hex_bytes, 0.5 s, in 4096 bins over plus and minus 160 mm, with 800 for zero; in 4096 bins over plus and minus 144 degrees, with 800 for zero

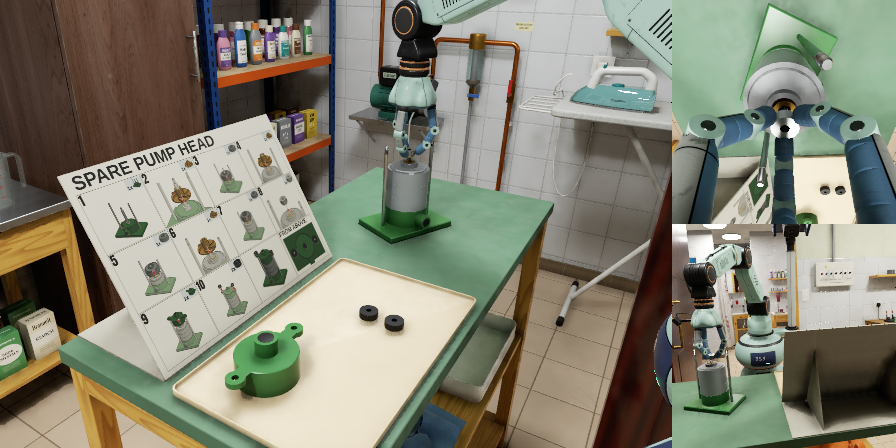R 157 319 1079, 0 100 -1, 43 -1 -90, 20, tips 0 -16 146, 15 9 146, -18 10 147. Base. Camera 1296, 0 42 91, 100 -1 0

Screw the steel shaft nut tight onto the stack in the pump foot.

8037F9864800800800F7D80D8247F27C87E37E081F7FE7EE800800800
